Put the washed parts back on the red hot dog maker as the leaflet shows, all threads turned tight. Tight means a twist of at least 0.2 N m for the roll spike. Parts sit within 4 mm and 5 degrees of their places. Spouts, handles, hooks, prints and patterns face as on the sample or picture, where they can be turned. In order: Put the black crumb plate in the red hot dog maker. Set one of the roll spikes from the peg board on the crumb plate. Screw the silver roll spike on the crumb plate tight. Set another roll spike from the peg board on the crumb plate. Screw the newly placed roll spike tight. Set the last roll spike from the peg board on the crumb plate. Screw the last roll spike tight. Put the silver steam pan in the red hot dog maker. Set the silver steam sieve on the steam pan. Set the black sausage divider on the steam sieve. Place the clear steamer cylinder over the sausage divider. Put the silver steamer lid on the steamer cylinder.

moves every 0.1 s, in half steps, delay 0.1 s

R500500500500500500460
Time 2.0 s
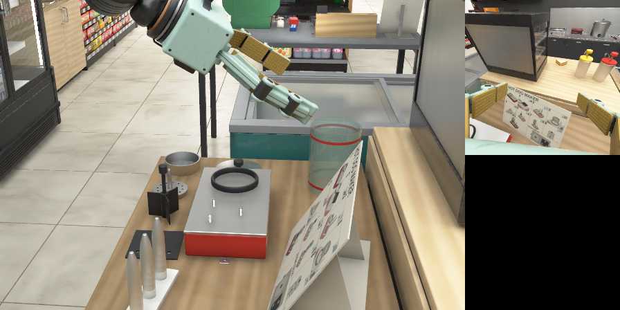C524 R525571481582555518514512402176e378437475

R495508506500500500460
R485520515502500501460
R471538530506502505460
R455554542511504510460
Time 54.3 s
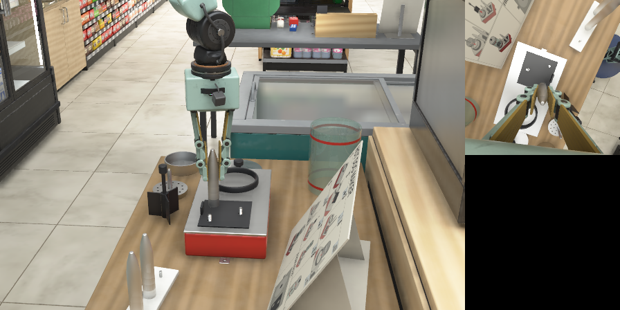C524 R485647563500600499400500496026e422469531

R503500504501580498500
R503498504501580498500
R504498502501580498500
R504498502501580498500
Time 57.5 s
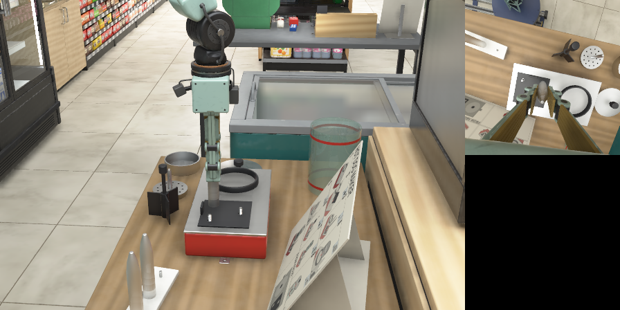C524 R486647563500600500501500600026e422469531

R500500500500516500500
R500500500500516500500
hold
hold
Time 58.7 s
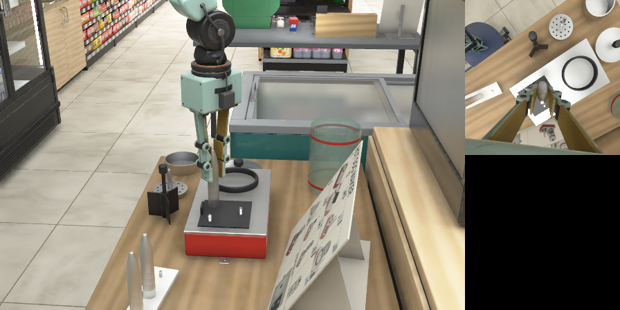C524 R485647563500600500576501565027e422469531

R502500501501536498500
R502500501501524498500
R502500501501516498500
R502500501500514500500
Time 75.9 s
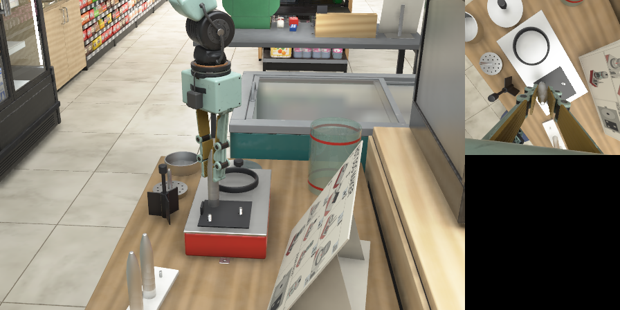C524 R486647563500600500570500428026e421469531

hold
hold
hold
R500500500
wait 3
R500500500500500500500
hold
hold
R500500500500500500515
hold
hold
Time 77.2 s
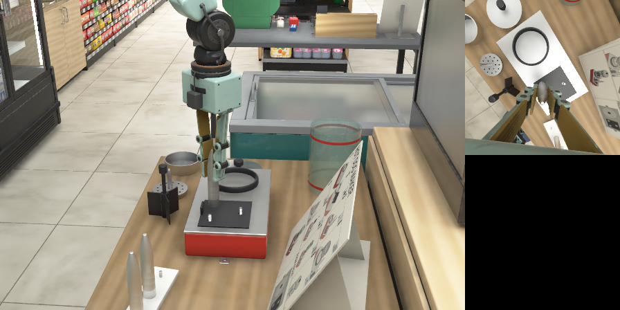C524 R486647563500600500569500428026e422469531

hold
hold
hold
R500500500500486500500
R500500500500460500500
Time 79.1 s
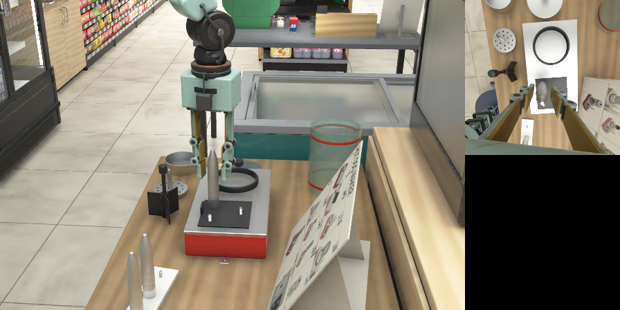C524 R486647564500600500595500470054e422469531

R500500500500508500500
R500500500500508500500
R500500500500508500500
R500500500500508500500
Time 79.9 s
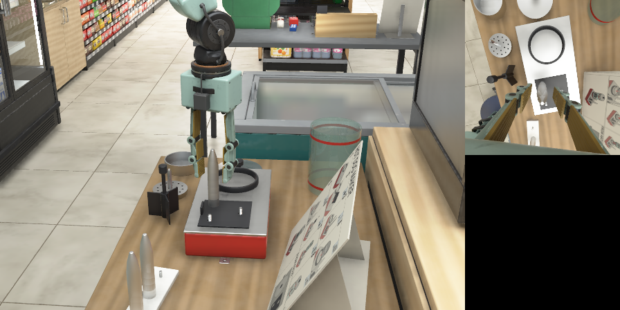C524 R486647564500600500591500459061e422469531

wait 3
R500500500500486500500
R500500500500460500500
R500500500500438500500
R500500500500430500500
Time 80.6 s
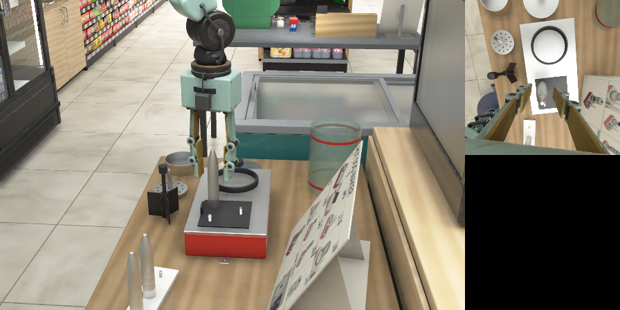C524 R486647564500600500596500472061e422469531

R500500500500428500500
R500500500500430500500
R500500500500512500500
hold
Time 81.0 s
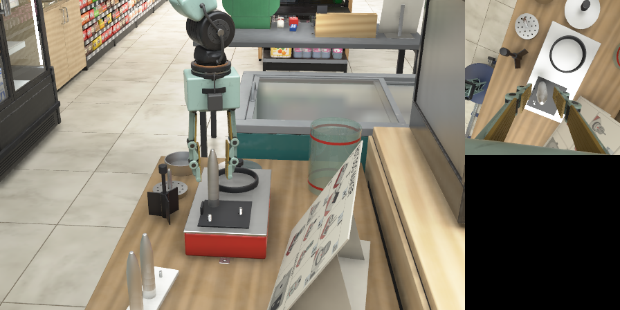C524 R486647564500600500597500524061e422469531

hold
hold
hold
R500500500500504500531
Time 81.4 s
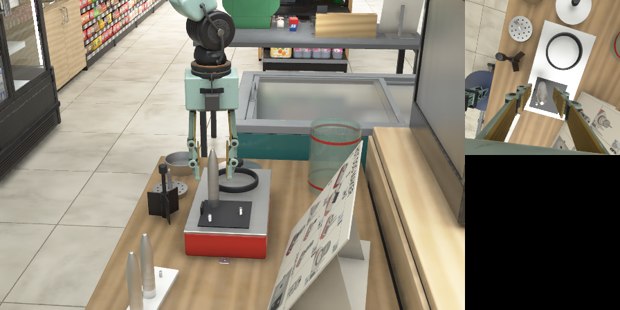C524 R486647564500600500600500506061e422469531

R500500500500508500500
R500500500500508500500
R500500500500508500500
R500500500500508500500
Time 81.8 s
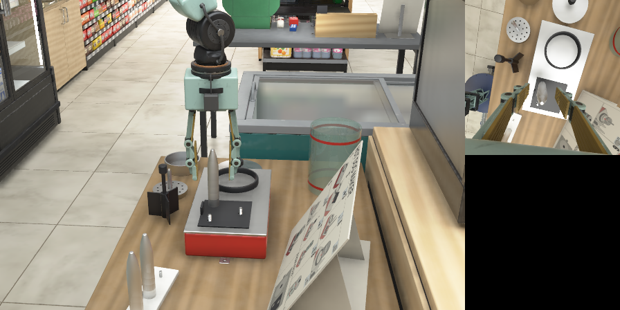C524 R486647564500600500600500501081e422469531

R500500500500508500500
R500500500500508500500
R500500500500508500500
R500500500500508500500
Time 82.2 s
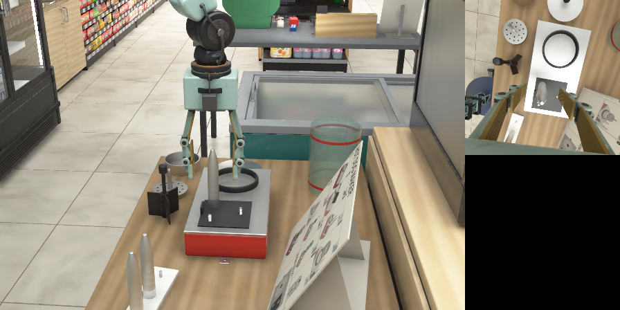C524 R486647564500600500600500495092e422469531

hold
hold
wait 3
R500500500500486500500
R500500500500458500500
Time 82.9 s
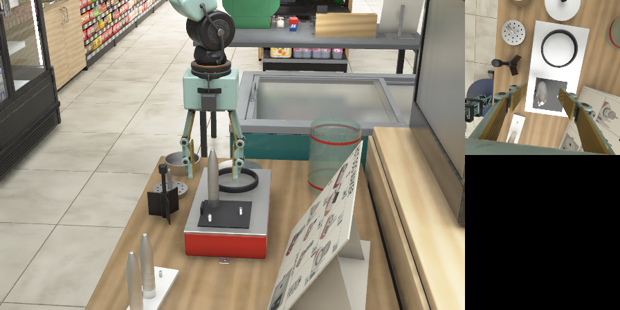C524 R486647564500600500600500492092e422469531

R500500500500436500500
R500500500500428500500
R500500500500426500500
R500500500500426500500
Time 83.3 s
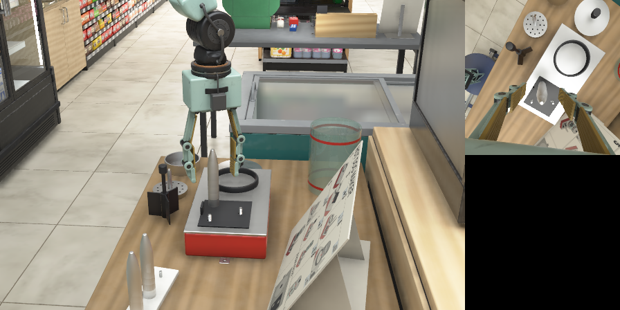C524 R486647564500600500592500538092e422469531

R500500500500512500500
hold
hold
hold
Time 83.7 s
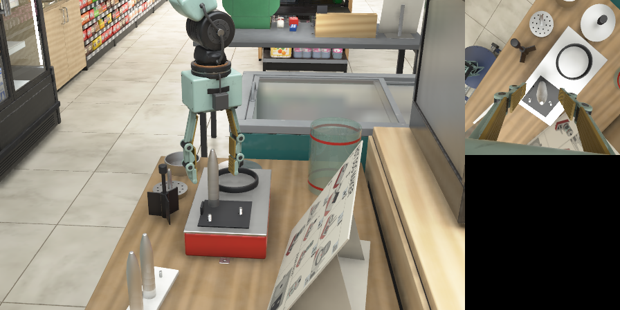C524 R486647564500600500592500540092e421469531

hold
R500500500500504500540
R500500500500508500540
R500500500500508500540
R500500500500508500538
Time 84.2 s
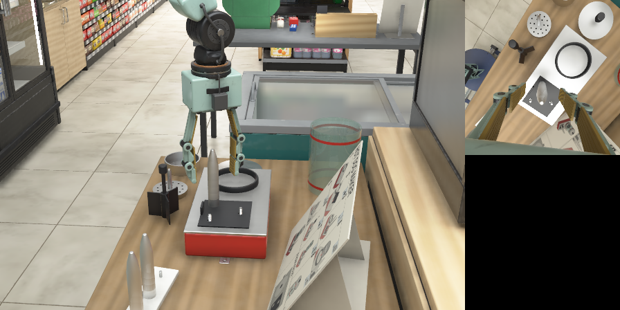C524 R486647564500600500593500537100e422469531

R500500500500508500500
R500500500500508500500
R500500500500508500500
R500500500500508500500
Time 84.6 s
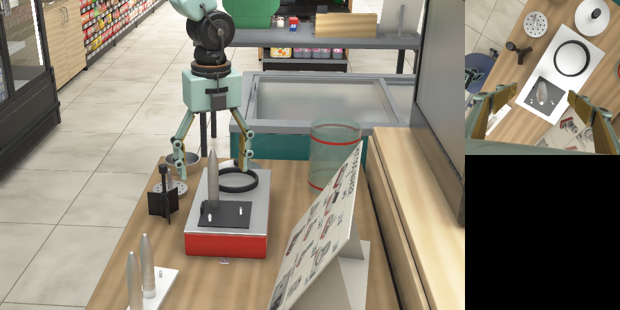C524 R486647564500600500595500532138e422469531

R500500500500508500500
hold
hold
hold
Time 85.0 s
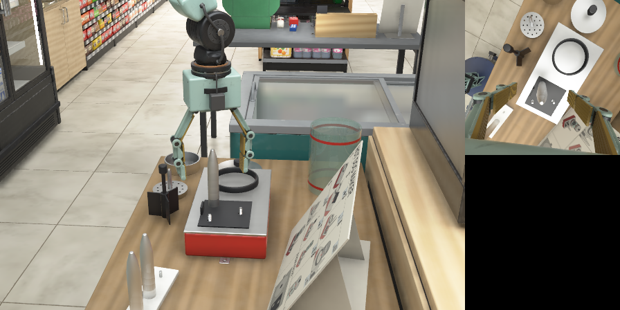C524 R486647564500600500596500527138e422469531

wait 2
R500500500500486500500
R500500500500458500500
R500500500500436500500
R500500500500428500500
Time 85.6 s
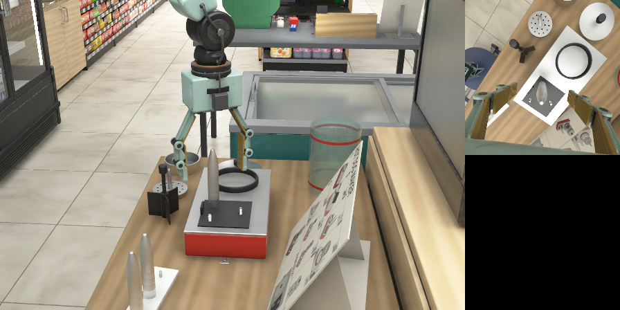C524 R486647564500600500589500546138e422469531

R500500500500426500500
R500500500500426500500
R500500500500526500500
hold
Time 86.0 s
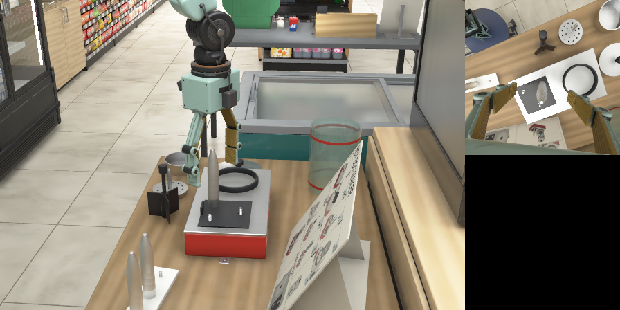C524 R486647564500600500556500583138e421469531

hold
hold
hold
R500500500500502500538
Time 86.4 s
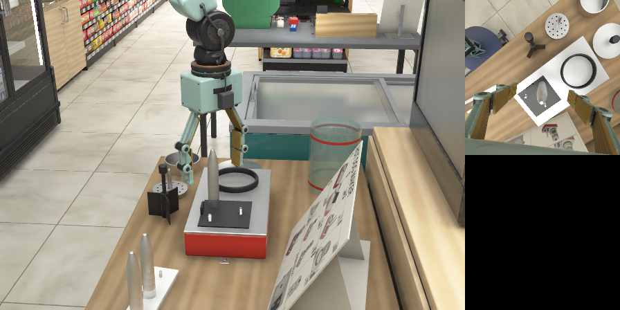C524 R486647564500600500576500565138e421469531

R500500500500506500500
R500500500500508500500
R500500500500508500500
R500500500500508500500
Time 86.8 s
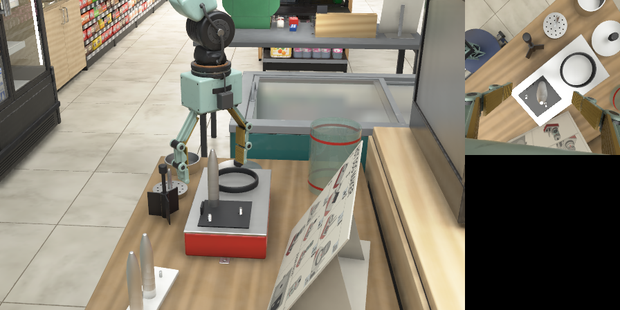C524 R486647564500600500579500562157e422469531

R500500500500508500500
R500500500500508500500
R500500500500508500500
R500500500500508500500
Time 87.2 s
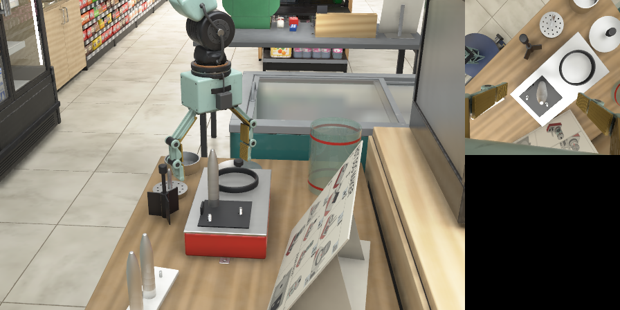C524 R486647564500600500583500556176e422469531

hold
R500500500500502500500
hold
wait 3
R500500500500486500500
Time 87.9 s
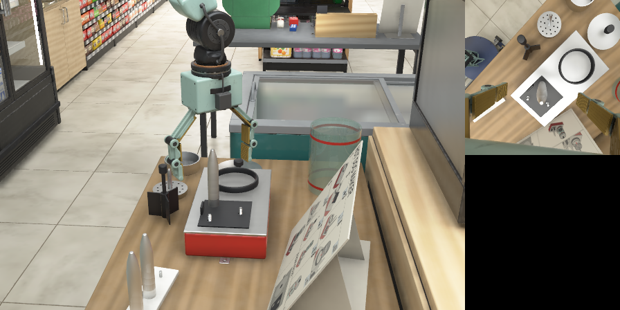C524 R486647564500600500584500554176e422469531

R500500500500458500500
R500500500500434500500
R500500500500426500500
R500500500500426500500
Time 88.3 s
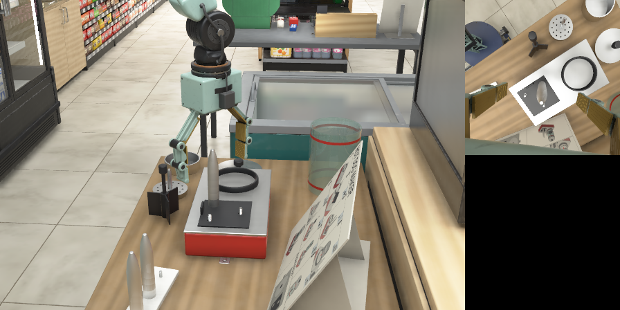C524 R486647564500600500566500575176e421469531

R498500499500428500500
R500500500500512500500
hold
hold
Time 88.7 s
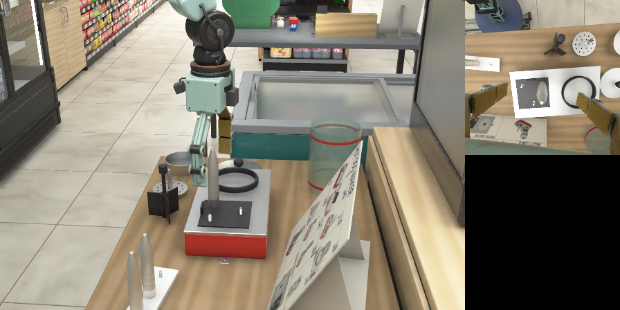C524 R485647564500600500537500593176e421469531

hold
hold
R500500500500504500500
R500500500500508500500
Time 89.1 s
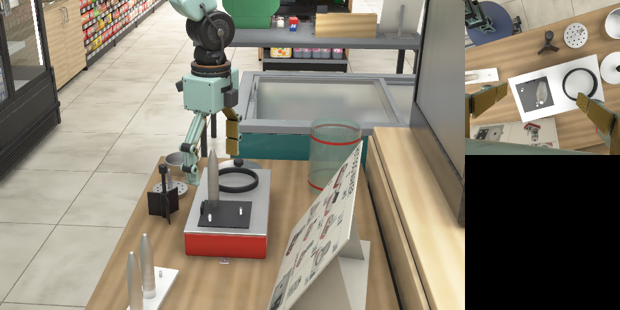C524 R486647564500600500548500588176e421469531

R500500500500508500500
R500500500500508500500
R500500500500508500500
R500500500500508500500
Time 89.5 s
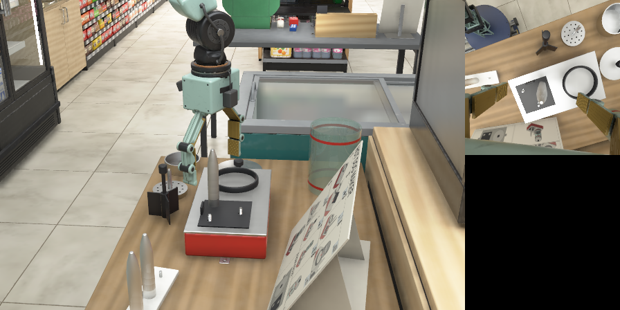C524 R486647564500600500554500584176e421469531

R500500500500508500500
R500500500500508500500
R500500500500508500500
hold
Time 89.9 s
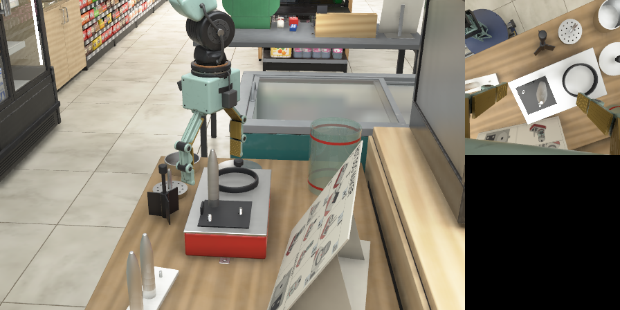C524 R486647564500600500559500581176e422469531

hold
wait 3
R500496500
R500490500
R500488500
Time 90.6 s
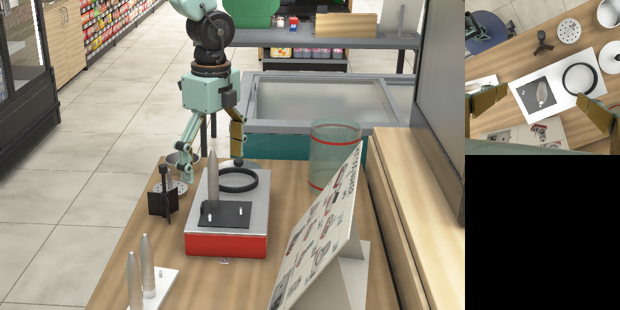C524 R486647564500600500560500580176e421469531

R500488500
R500488500
R498488499
hold
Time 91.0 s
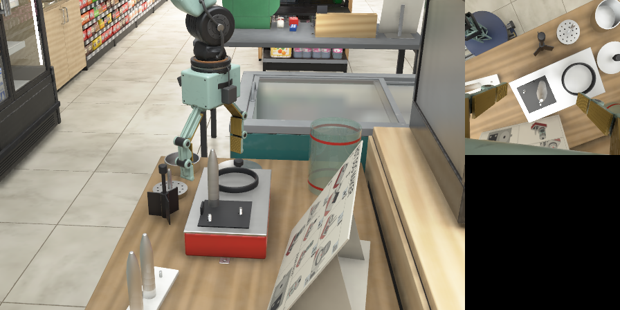C524 R486644564500600500560500580176e420467530

hold
hold
R500500500500484500500
R500500500500456500500
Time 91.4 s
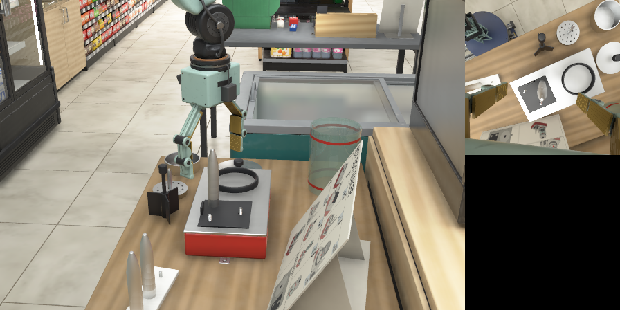C524 R485643564500600500559500581176e419467530

R500500500500436500500
R501500498500430500500
R501500498500428500500
R502500501500428500500
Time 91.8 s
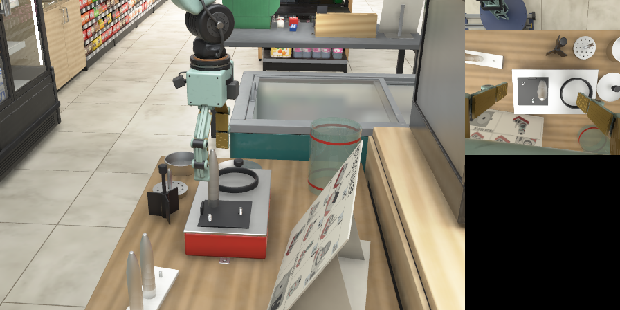C524 R486643563500600500516500599176e419467530

R500500500500528500500
hold
R498500499
hold
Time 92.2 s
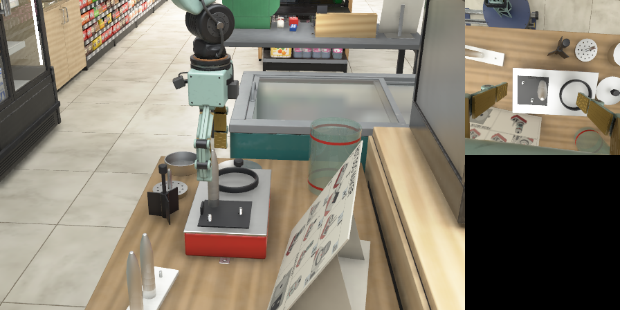C524 R486643563500600500521500598176e419467530

hold
R500500500500502500500
R500500500500506500500
R500500500500508500500
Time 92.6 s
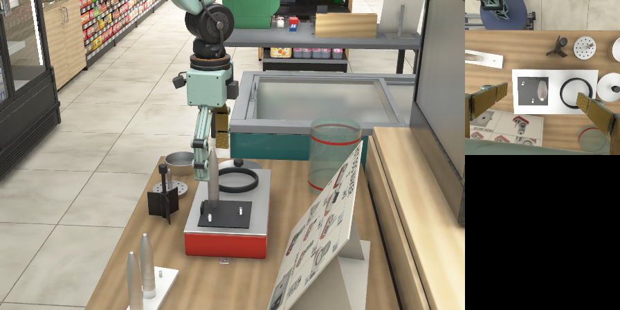C524 R485643563500600500523500597176e419467530

R500500500500508500500
R500500500500508500500
R500500500500508500500
R500500500500508500500
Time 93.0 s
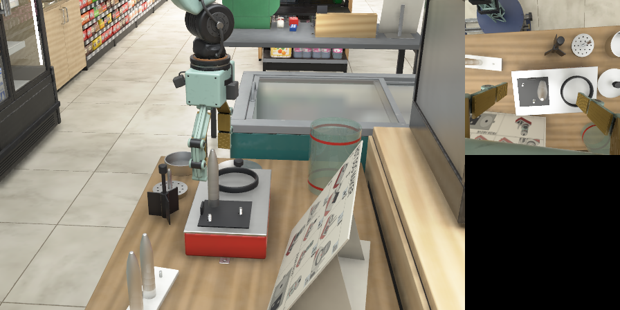C524 R485643563500600500529500596176e419467530

R500500500500508500500
R500500500500508500500
hold
R500500500500502500500
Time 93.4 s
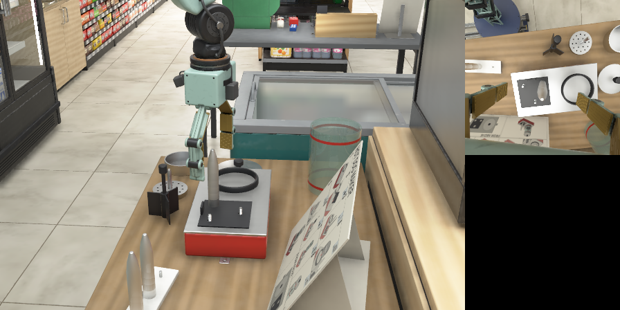C524 R485643563500600500534500594176e419467530

hold
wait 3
R500496500
R500490500
R500488500
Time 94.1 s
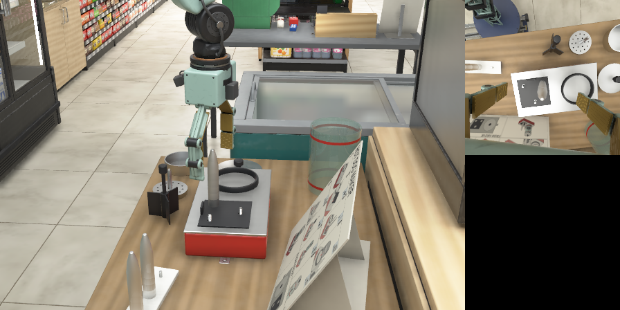C524 R485643563500600500535500594176e419467530

R500488500
R500488500
R500488500
hold
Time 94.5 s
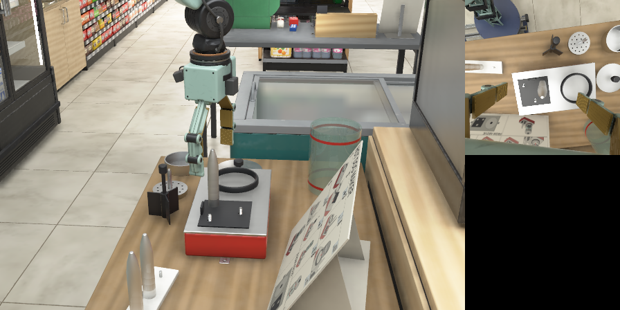C524 R485640563500600500535500594176e418465529

R502498501
hold
hold
R500500500500496500500
R500500500500470500500
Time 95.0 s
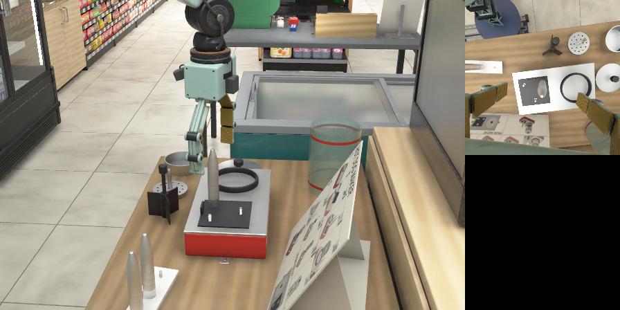C524 R486640563500600500535500594176e417465529

R500500500500444500500
R500500500500432500500
R500500500500430500500
R500500500500430500500
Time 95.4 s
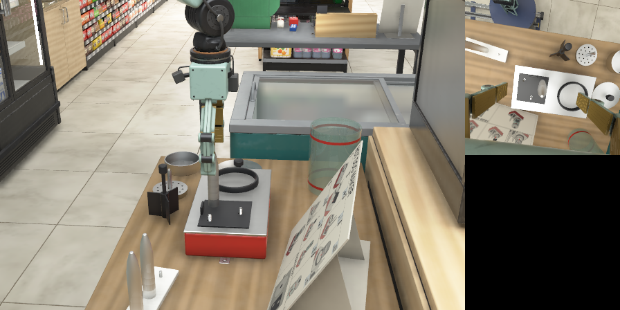C524 R486640563500600500501500600176e417465529

R500500500500430500500
R500500500500518500500
hold
hold
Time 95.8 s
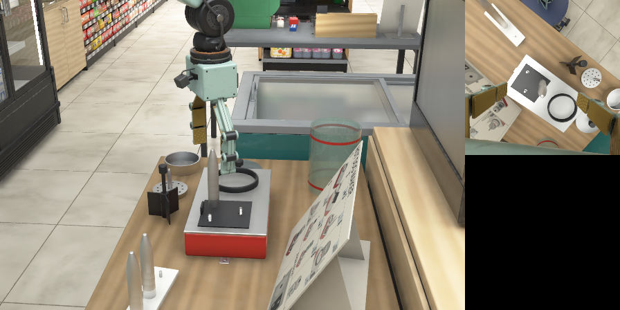C524 R486640563500600500468500595176e417465529

hold
hold
R500500500500502500500
R500500500500506500500
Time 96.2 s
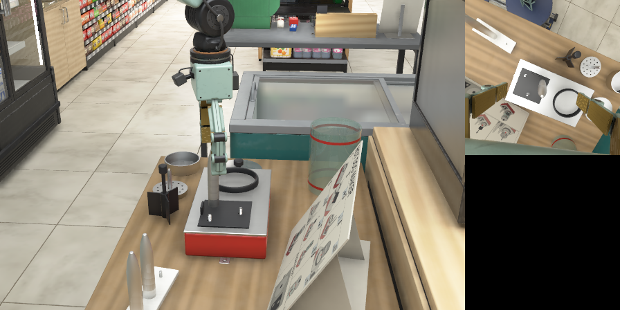C524 R486640563500600500483500598176e417465529

R500500500500508500500
R500500500500508500500
R500500500500508500500
R500500500500508500500
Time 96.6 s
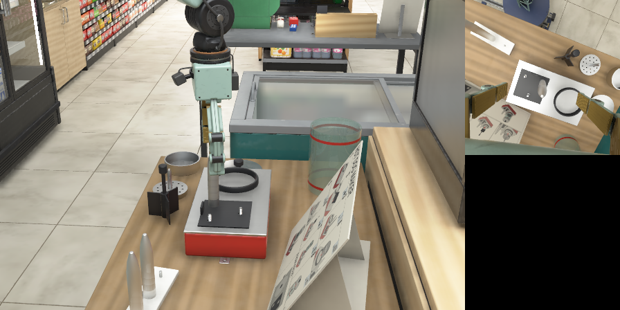C524 R486640563500600500488500599176e417465529

R500500500500508500500
R500500500500508500500
R500500500500508500500
R500500500500506500500
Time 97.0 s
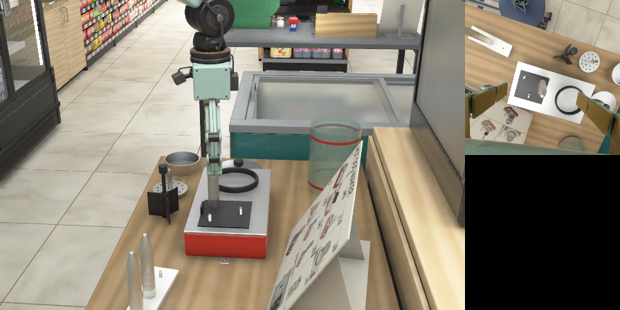C524 R486640563500600500493500600176e417465529

hold
hold
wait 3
R500496500
R500490500
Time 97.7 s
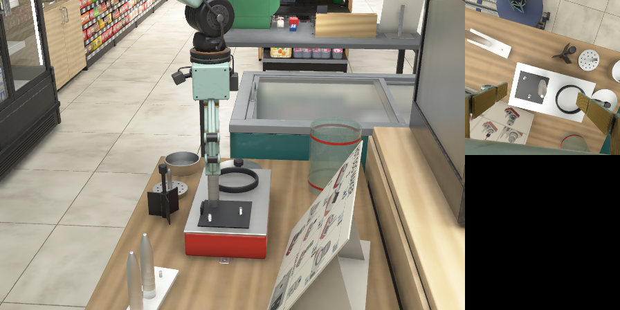C524 R486640563500600500497500600176e417465529

R500486500
R500488500
R500490500
R500490500
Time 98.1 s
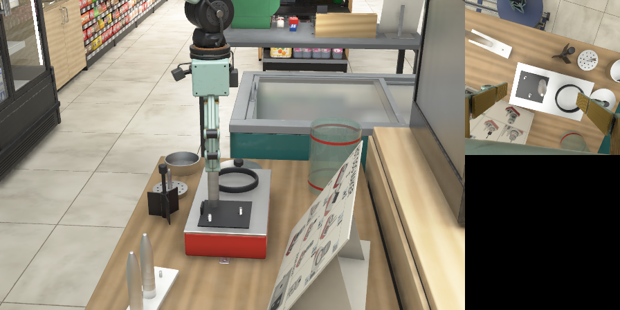C524 R486637563500600500497500600176e416464528

hold
R500498500
hold
hold
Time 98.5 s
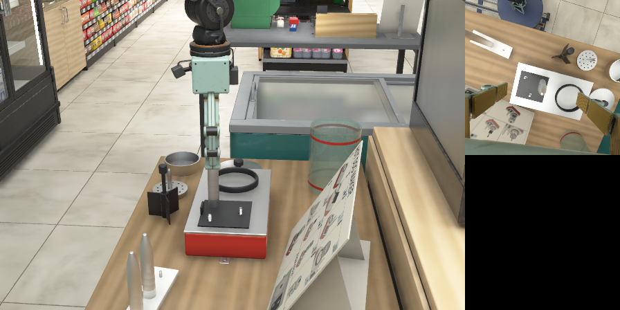C524 R486636563500600500497500600176e415463528

R500500500500484500500
R500500500500456500500
R500500500500438500500
R500500500500432500500
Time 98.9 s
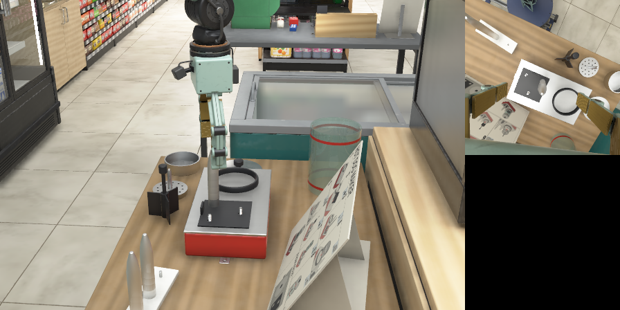C524 R485636563500600500476500597176e415463528

R500500500500430500500
R500500500500510500500
R500500500500540500500
hold
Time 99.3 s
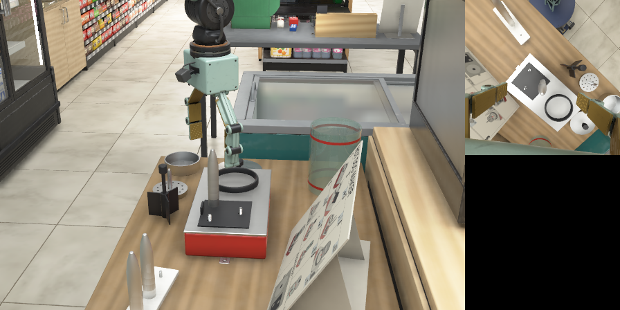C524 R485636564500600500452500587176e415463528

hold
hold
R500500500500516500500
R500500500500532500500
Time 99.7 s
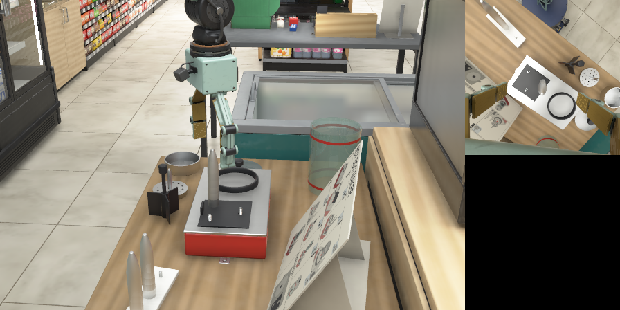C524 R485636564500600500462500593176e415463528

R500500500500538500500
R500500500500538500500
R500500500500538500500
R500500500500536500500
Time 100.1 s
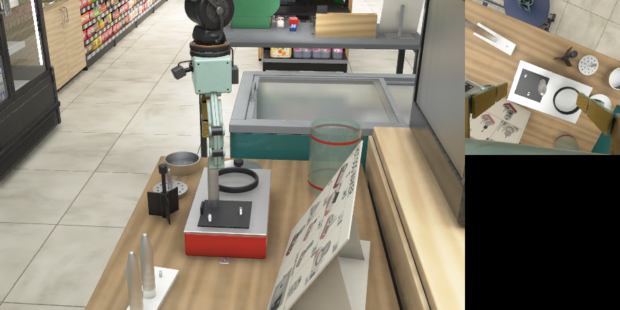C524 R485636563500600500490500599176e415463528

R500500500500522500500
R500500500500508500500
hold
hold
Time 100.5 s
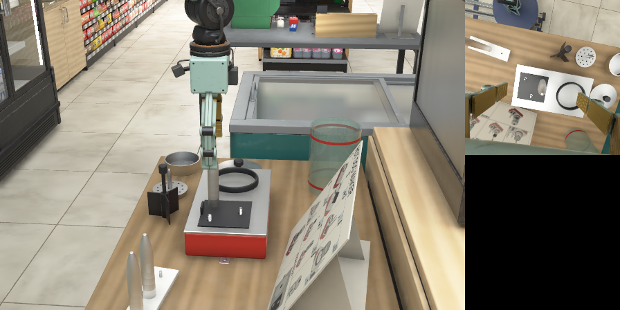C524 R485636563500600500504500600176e415463528

hold
R500504500
R500510500
R500512500
R500512500
R500512500
